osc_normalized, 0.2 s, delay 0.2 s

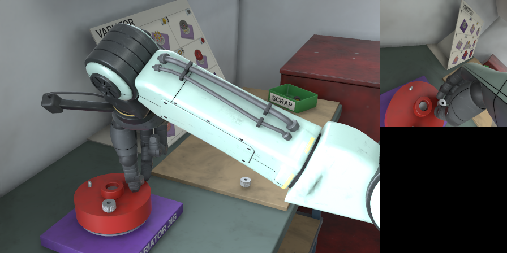R 613 -50 892, -1 0 -100, 43 -90 0, 14, tips 21 41 149, 30 73 150, 8 75 150, -13 50 71. Camera 238 451 1278, 44 -79 -43, -88 -48 0

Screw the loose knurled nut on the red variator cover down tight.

[-0.004, -0.002, 0.003, -0.003, 0.003, 0.429, 0.64, -0.001, 0.008, 0.005, 0.000, 0.000, 0.000, -0.001, -0.011, 0.001, 0.000, -0.006, 0.012]
